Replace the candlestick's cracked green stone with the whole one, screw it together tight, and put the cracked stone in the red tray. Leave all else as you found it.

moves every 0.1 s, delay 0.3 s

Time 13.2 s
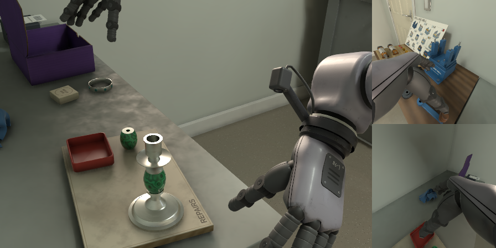C532 R453569447461584462421491560096t515488623i526605624m505606625r484606622l460602603e549546509 L516595337435576496492499600096t515512623i526395624m505394625r484394622l460398603e621548394

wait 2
Lr501511501l500502501
Lr504542494l505524507
Lr505562467l511553495
Lr503549448l512559467
Lr501520459l507536454
Lr500503481l501509467
Lr500501493l499498486
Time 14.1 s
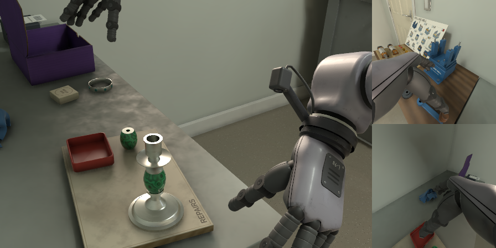C532 R453569447461584462421491560096t515488623i526605624m505606625r484606622l460602603e549546509 L516595337435576496492499600096t515512623i526395624m505394625r489451601l469442605e621548394

Lr500500495l500499494
hold
Rr501490501l500498501
Rr504458494l505476507
Rr505437467l511447495
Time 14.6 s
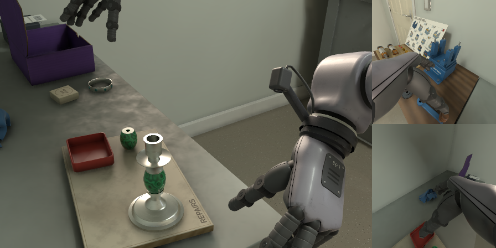C532 R453569447461584462421491560096t515488623i526605624m505606625r484606622l460602603e549546509 L516595337435576496492499600096t515512623i526395624m505394625r489461567l473462561e621548394

Rr503451447l512441467
Rr501480455l507464454
Rl501491467
Rr500501493l499502486
Rr500500498l500501494
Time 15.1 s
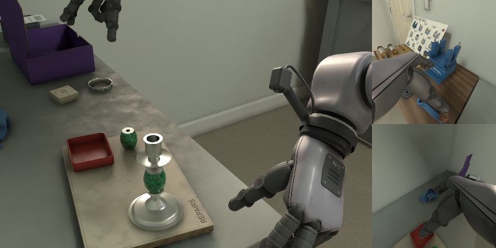C532 R453569447461584462421491560096t515488623i526605624m505606625r489540579l473539585e549546509 L516595337435576496492499600096t515512623i526395624m505394625r489460566l473463560e621548394

R499501500500499502500t500504501i500497501m500496500 L499500500498500501500t500497501i500503501m500504500
R497503501499498505500t500507501i499493501m500493500 L498499500496501503500t500493501i499507501m500507500
R497505501497496510500t500509501i499490501m500490500 L497497502493503506500t500490501i499510501m500510500
R496506500496493513500t500510500i499490500m500490500 L496495503491504509500t500490500i499510500m500510500
R497505498496491515500t500510500i499491500m500489500 L495494505490505510500t500490500i499509500m500511500
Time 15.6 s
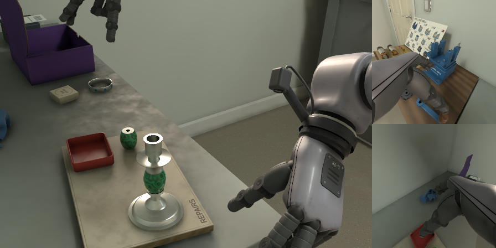C532 R453569447461584462420490560096t515489623i526605625m505605625r489540566l473538560e549546510 L515595337435576495493500600096t515512623i526395625m505395625r489460566l473463560e621548395

R498501497495491515500t500510500i499491500m500489500 L493492507490506510500t500490500i499509500m500511500
R500499496495490515500t500510500i499490500m500489500 L493490507490507510500t500489500i499510500m500511500
R501497495495489514500t500506500i499490500m500494500 L493489508490507510500t500489500i499510500m500510500
R502496494495489513500t500505500i500497500m500495500 L492488509491508510500t500496500i499509500m500505500
R502495494494488513500t500504500i500497500m500496500 L492487509491508510500t500497500i500504500m500505500
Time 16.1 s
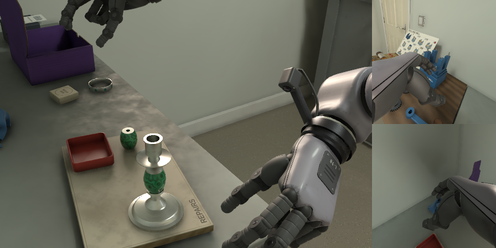C532 R451571446448568449417473549066t515506624i524587626m505587625r489540566l473537560e555545516 L512590339422562490501517599065t515494624i524413626m505414625r489460566l473463560e624548399

R502493494494487512500t500504500 L492486509492509510500t500497500i500502500
R502493495495487511500t500504500i500496500 L492485511493510509500t500496500
R501492495495486510500t500513499i499492499m500493499r500500497l500500498 L492485510493511509500i500503500m500502500
R501491494496485509500t500501500i500499500m500499500r500500499l500501500 L492484510493511508500t500491499i500506499m500505499r500500498l500500498
R499491495497484508500i500503500m500501500r500500501l500500501 L491485510494512507500t500499500i500501500m500501500r500500499l500499500
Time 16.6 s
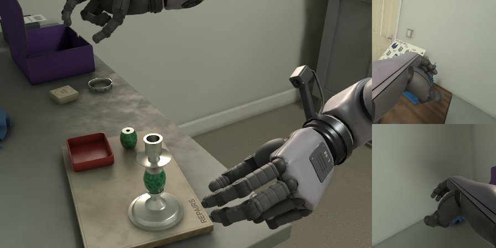C532 R452567442447550432416457534050t515514624i523579626m505579625r489540566l473537560e557544522 L507583345411546494511533594047t515485624i523423626m505423625r489460566l473463560e625548401

R499491495497483507500l500500501 L492484509495512506500i500498500m500498500l500500501e497500498
R498493496499484505500r500500501 L493485507496512505500r500500501l500500501e495500502
R497492498500486503500 L493488506497511503500e493500502
R496492498500487503500e486496504 L493489505497510501500
R495491497502485501500e488498499 L492489505497511500500
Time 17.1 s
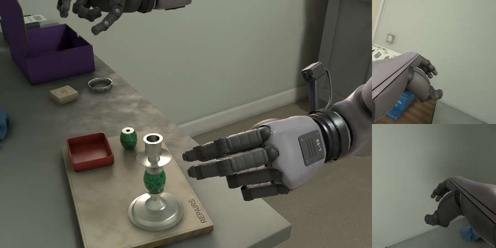C532 R452563439461539417417446514047t515516624i523578626m505578625r489540566l473538560e552541527 L503575350407535508524545586041t515481624i523425626m505425625r489460565l473462559e624548401

R494492496504484500500 L491489504498513499500
R492492496505484499500 L489489503499513497500
R493493495507484498500 L489491502499512496500
R494493495509484498500 L489492502500512494500
R494493494509485497500 L488493502500511493500
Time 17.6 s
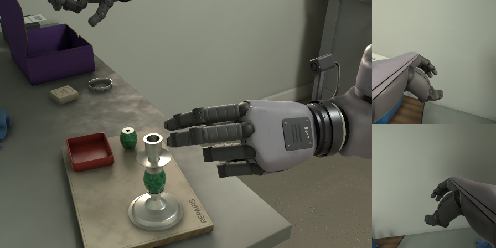C532 R451558437487541410419443486048t515516624i523579626m505578625r489540566l473538560e543539528 L499568354411534529543550575044t515482624i523424626m505423625r489460566l473462560e621548400

R495494494511486496500 L487493503501511492500
R496494494512487496500 L487495503501511491500
R498495492512488496500 L488495502501511491500
R498494492513489496500 L487495504501511491500
R500493491514489496500 L488495505501511490500
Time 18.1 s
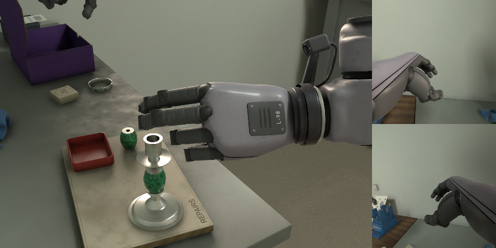C532 R449555434514556418424453455048t515516624i523579626m505578625r489540566l473538560e531536525 L493565356424544547564543564044t515482624i523424626m505423625r489460566l473462560e612548395

R501492491514489496500 L488494506502511490500
R501490492514490496500 L488492506502511490500
R502488492515490496500 L488492506501512490500
R502485492515490496500 L489490507501512490500
R502482492515491497500 L490487506501512491500
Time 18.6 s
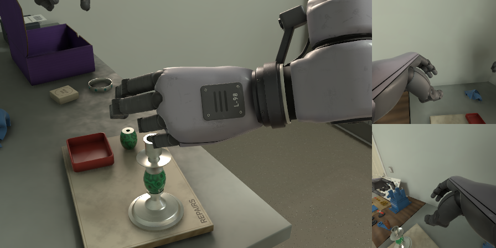C532 R449552430535572439433474430048t515516624i523579626m505578625r489540566l473538560e521535514 L487562359444554563582528549044t515482624i523424626m505423625r489460566l473462560e601545389

R502483495513493497500 L493488505501510492500
R502486496509495498500 L495491503500508494500
R501492498505497499500 L498495502
L499498501500502499500
hold
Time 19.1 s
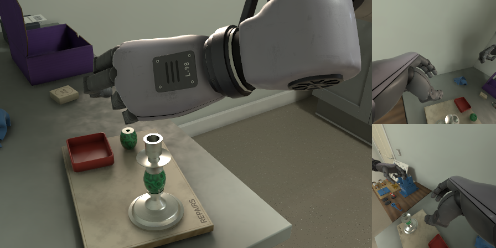C532 R451545428546581463443496418048t515516624i523579626m505578625r489540566l473538560e512532499 L483557363466560572593514533044t515482624i523424626m505423625r489460566l473462560e587540383

hold
hold
B493505502
B480513505
B468521508
B461525509
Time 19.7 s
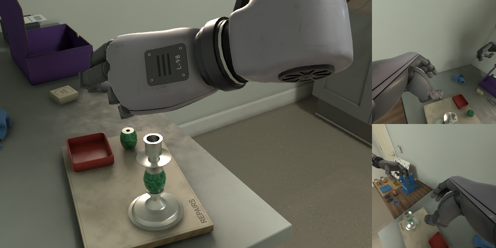C532 R451543427548582468445500416048t515516624i523579626m505578625r489540566l473538560e510531496 L482556364471561574595511529044t515482624i523424626m505423625r489460566l473462560e585538382

B461525509
B470520507
B484511504
hold
hold
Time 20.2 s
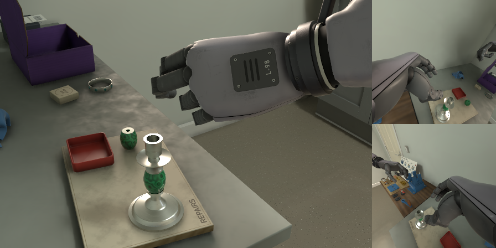C532 R471544423549582470447500415048t515516624i523579626m505578625r489540566l473538560e528531493 L504556360469561573594511531044t515482624i523424626m505423625r489460566l473462560e606538382

hold
hold
hold
hold
R500502500 L500502500
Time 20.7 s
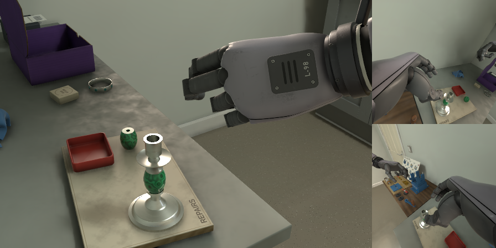C532 R476543422549582470448500415048t515516624i523579626m505578625r489540566l473538560e532531493 L509556359468561573594511532044t515482624i523424626m505423625r489460566l473462560e611538381

R500507500e500506500 L500507500e500507500
R500513500e500514500 L500513500e500514500
R500519500e500520500 L500519500e500520500
R500523500e501522500 L500523500e500521500
R500526500e502523500 L500526500e501522500
R500526500e501522500 L500526500e501522500
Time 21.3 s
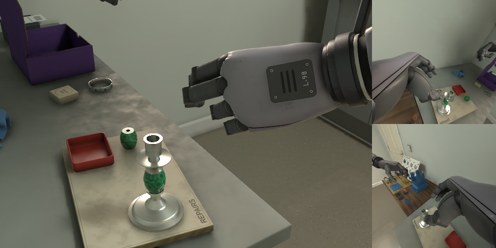C532 R476547422549582470448500415048t515516624i523579626m505578625r489540566l473538560e533533493 L509559359468561573594511532044t515482624i523424626m505423625r489460566l473462560e611541381

R500523500e501522500 L500523500e500521500
R500521500e500521500 L500521500e500521500
R500519500e500521500 L500519500e500521500
R500519500e500521500 L500520500e500521500
R500521500e500521500 L500521500e500521500
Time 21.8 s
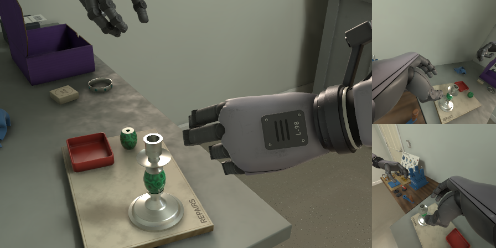C532 R476560422549582470448500415048t515516624i523579626m505578625r489540566l473538560e533545493 L509572359468561573594511532044t515482624i523424626m505423625r489460566l473462560e611553381

R500521500e500521500 L500521500e500521500
R500521500e500521500 L500521500e500521500
R500520500e500521500 L500520500e500521500
R500520500e500521500 L500520500e500521500
R500520500e500521500 L500521500e500521500
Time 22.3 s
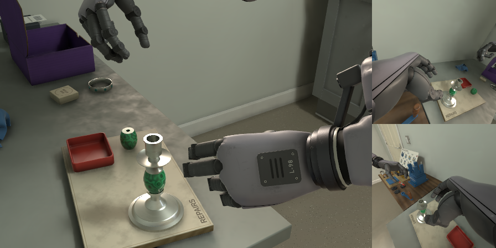C532 R476570422549582470448500415048t515516624i523579626m505578625r489540566l473538560e533557493 L509582359468561573594511532044t515482624i523424626m505423625r489460566l473462560e611564381

R500517500e499520500 L500517500e500521500
R500511500e498516500 L500510500e500517500
L500505500
hold
hold
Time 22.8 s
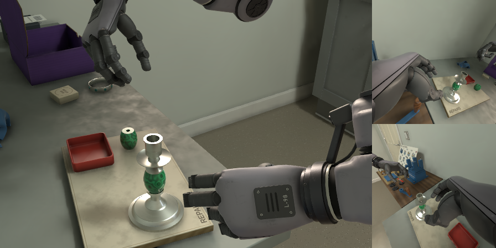C532 R476581422549582470448500415048t515516624i523579626m505578625r489540566l473538560e533568493 L509594359468561573594511532044t515482624i523424626m505423625r489460566l473462560e611575381

hold
hold
R503501491502498505500t500501500i500499500 L494508508501500500500t500499500i500501500m500501500
R507502482505496511500m500499500 L487517517503499499500
R510503478506495513500i500499500 L482522522504499499500
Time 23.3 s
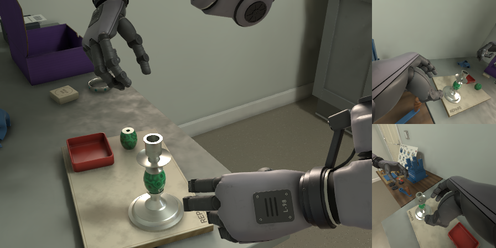C532 R476583422549582470448500415048t515516624i523579626m505578625r489540566l473538560e533570493 L509595359468561573594511532044t515482624i523424626m505423625r489460566l473462560e611578381

R510503477507494514500 L480524524505499499500
R509503477507494514500 L480526526505499499500
R510502476507494515500 L480526526504499499500
R510502476507494515500 L480526527504499499500
R510504476506494514500 L480525525504499499500
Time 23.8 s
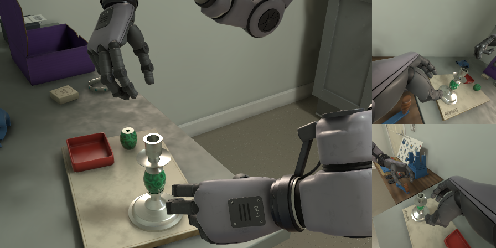C532 R479584414535591480454498411046t515517624i523578626m505577625r489540566l473538560e538572479 L502604368468557576594508533042t515482624i523425626m505424625r489460566l473462560e606576387

R510506477506495513500 L482523522504499499500
R510509478506495512500 L485519518503499499500
R510512479505496510500 L492511511
R508513482504497508500 L497503504500499499500
R505508489502498505500
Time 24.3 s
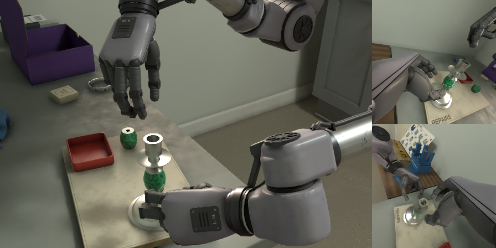C532 R483586402512599494464498407046t515517624i523578626m505577625r489540566l473538560e550573458 L492617382469551580594503535042t515482624i523425626m505424625r489460566l473462560e598571390

L500500500
R499500501
hold
hold
hold
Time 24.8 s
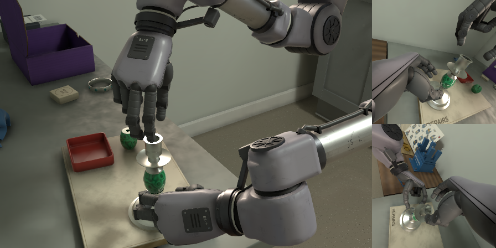C532 R486591395500600500469500405046t515517624i523578626m505577625r489540566l473538560e558571450 L490620385468550581593501536042t515482624i523425626m505424625r489460566l473462560e595570390

R500508500t500503500i500496500m500497500 L497508506t500497500i500504500m500503500
R499516499t500506499r500500499l500500499 L495515512t500495500i500505500m500505500
R500518500t500501500i500499500m500499500r500500499l500500499 L494516515
R500515500t500502500i500498500m500499500l500499500 L494515514t500494499i500503499r500500499l500500499
R500514500t500499501i500499500r500500501l500500501 L494512513t499500500i500502500r500499500l500500499
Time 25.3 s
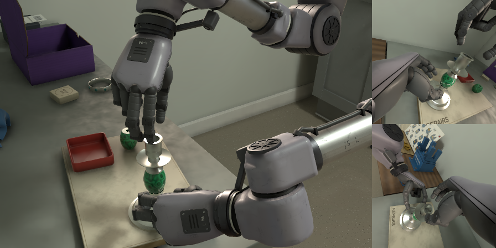C532 R486593395500600500469500405043t515518624i523576626m505575625r489540566l473538560e558572450 L489622387469550581593501536039t515480624i523427626m505426625r489460566l473462560e595569390

R500513500 L495510511t500498500i500505500m500504500r500500501l500500501
R500508500 L497505507t500495500i499507500m500507500r500500501l500500501
L500502502t500491500i500505500m500510500
Lt500496500i500505500m500505500
Rt500503500i500498500m500499500 Lt500502500i500505500m500506499
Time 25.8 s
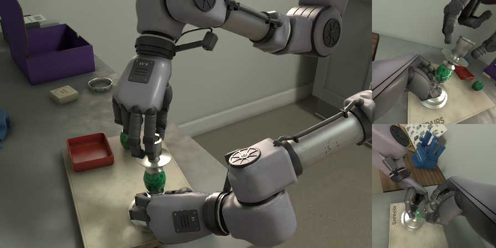C532 R486600395500600500469500405039t515520625i523573626m505574625r489540566l473537560e560573452 L486628393468550581593502536030t515476624i522432625m505430625r489460566l473462559e589564388

Rt500506500i499494500m500495500 Li500505500m500507499
Rt500506500 Li500499500
Rt500506500i499494500m500495500 Lm500507499
Rt500501500m500495500 Lt500495499i500503499m500505498r500500499
R501501500t500504499m500499500r500500499 L503504502t501484496i499510497m500510495r500500497l500500498
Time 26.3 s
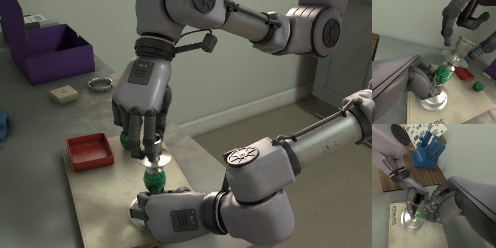C532 R485601395500600500469500405032t515523625i522570626m505571625r489540566l473538560e560574452 L485628393468550580593502536021t515473624i522441626m505435627r489460567l473462560e588563388

Rt501511497i500496499m500497499r500500498l500500498 Lt502475492i499514495m500514493
Rt501515496i500494498m500496498r500500497 Lt503473490i499514495m500516493r500500497l500500497
Rt501515496r500500497l500500497 Lr500500497
Ri500494498r500500497 Lr500500497l500500498
Rt502516496i499492498m500496499r500500497l500500498 Lr500500497l500500498
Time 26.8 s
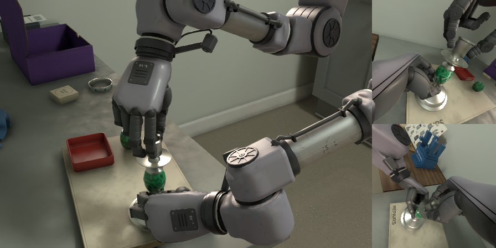C532 R485601395500600500469500405023t515527624i522565625m505565625r489540565l473538559e560574452 L485628394468550580593502536016t515470624i521442625m505436626r489460564l473462558e588563388

Ri499491498r500500497l500500498 Lm500516493r500500497l500500498
Rr500500497l500500498
R501500499500498500500t502514496i499493498m500497499r500501497l500500498 Lr500499498l500499498
R501500499500490500500t501512497i500495498m500499499l500501498
R500500499500478500500t501510498i500496499m500499500r500501498l500501498
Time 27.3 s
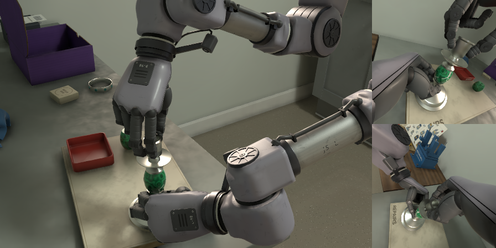C532 R485601395500600500469500405022t515528624i522564625m505564624r489540560l473538555e560574452 L485628394468550580593503536016t515470624i521443625m505436626r489460559l473462555e588563388

R500500499500464500500t501509498m500499500r500501498l500501498 Lr500499499l500499498
R500500500500451499500t501510498i500495499
R500500500500446499500r500502499l500501499
R500500500500446499500t501509498m500500499l500501499 Lr500499499l500499499
R501500500499449499500t501508498i500496499m500501500l500501499
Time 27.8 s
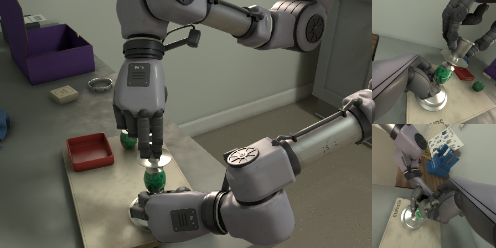C532 R485601395499600500499500400022t515527624i522565625m505564624r488541557l473539552e552571454 L485628394468550580593503536016t515470624i521443625m505436626r488459557l473461553e588563388

R500500500499452499500t500507498r500500501
R501500500500459500500t500508498i500495498m500499500
R501499500500469500500t500509498i499493498m500498499
R501499500500481500500t500504499i500497499m500499499
R501499500500490500500t500499500i500500501m500501500r500500499
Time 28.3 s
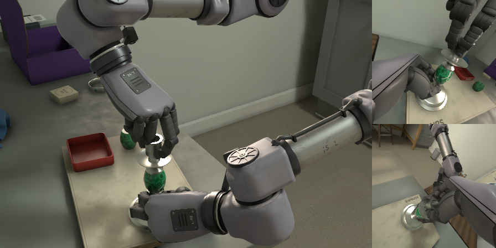C532 R485601395500600500586500449023t516528624i522566626m505565624r488543556l472540551e532551446 L485628394468550580593503536016t515470624i521443625m505436626r488457556l472460551e588563388

R501500500500504500500i500501500
R500500500501519500500t500499500m500502500
R501501502501532500500t500499500i500501500
R501501501500543500500t500498500i500502500m500503500
R501501501499549500500t500495500i501507500m500505501r500499502l500499501
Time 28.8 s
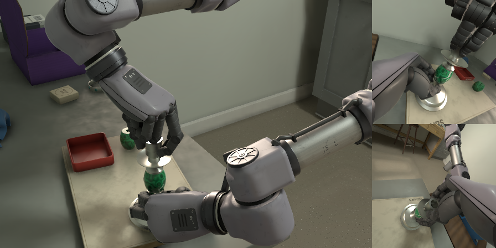C532 R485601394500600499594500467025t516527624i522567626m505565624r488543556l472540551e527539440 L485628394468550580593503536016t515470624i521443625m505436626r488457556l472460551e588563388

R501501501499553500500i501505500r500499505l500499504
R501501501500554500500t499504500i499494500m500498501r500497510l501498509
R501501501500555499500i499494500 Lm500515494
R501500501499548500500i499494499m500496500l500499504
R501500500499533501500t500502500m500499500
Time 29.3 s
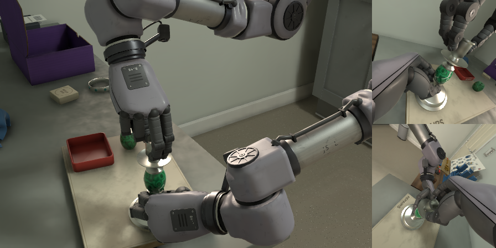C532 R485601395500600500534500406035t516522624i523573626m505571625r488542559l473539554e541564452 L485628394468550580593503536016t515470624i521443625m505436626r488457556l472460551e588563388

R500500500500520501500t501510498i500494499m500497499r500500499l500500499
R500500500500510500500t503520494i499490498m500492497r500500497l500500497
R500500500500500500500t504527490i499487496m500489495
R500500500500487500500t503523492i499488496m500493497r500500497l500500497
R500500499501472500500t503521493i499487496m500493498r500500497l500500498
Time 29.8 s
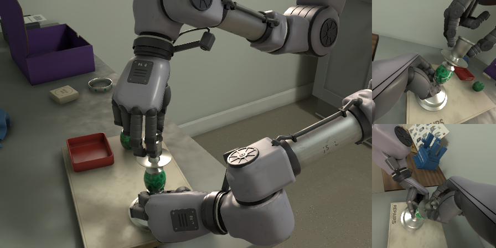C532 R485601395500600500471500404023t514528624i522565625m505565625r489540565l473537559e559573453 L485628394468550580593503536016t515470624i521443625m505436626r488457556l472460551e588563388

R500500499501457500500t503518495i499488497m500495499l500500498
R500500500500449500500t503516495i499490497m500496499r500500497l500500498
R500500500499445500500t502514496i499491498m500497499l500501498
R501501500500446499500t501511497i499493498m500499499r500501497l500501498
R501501500500449499500t501509498m500499500l500501498
